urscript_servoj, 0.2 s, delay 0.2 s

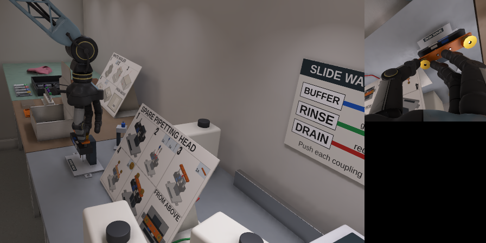R joints 26 35 26 103 -20 47 -56, 711 -72 157, -1 -1 -100, 39 92 -1, 22, tips 0 -23 178, 30 46 178, 0 22 177, -30 46 178. Torso joints 476. Camera 636 -1048 592, 38 85 -37, 92 -37 8
servoj([0.4460, 0.6100, 0.4499, 1.8039, -0.3577, 0.8144, -0.9846])
rq_move(219)
set_thumb([0.000, -0.023, 0.178])
set_index([0.030, 0.046, 0.178])
set_middle([0.000, 0.022, 0.177])
set_ring([-0.030, 0.046, 0.178])
set_torso([0.476])

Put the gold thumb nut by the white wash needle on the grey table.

servoj([0.5890, 0.6628, 0.6437, 1.7987, -0.5050, 0.8546, -1.6741])
rq_move(243)
set_thumb([0.000, -0.004, 0.172])
set_middle([0.000, 0.005, 0.171])
